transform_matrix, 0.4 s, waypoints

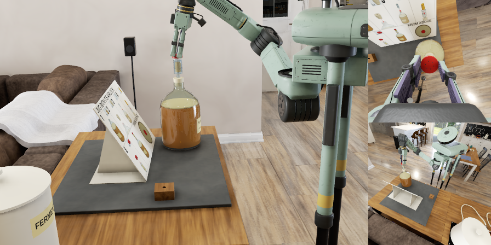R 715 -111 394, 22 6 -97, 27 -96 0, 38. Base. Camera -61 1311 633, 45 -84 -31, -89 -46 -4
matrix: 0.938 0.270 0.217 0.715 0.263 -0.963 0.059 -0.111 0.225 0.001 -0.974 0.394; gripper: 0.038
base: 0.000 0.000 0.000

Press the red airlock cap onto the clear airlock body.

matrix: 0.940 0.261 0.220 0.715 0.255 -0.965 0.058 -0.112 0.227 0.002 -0.974 0.387; gripper: 0.001
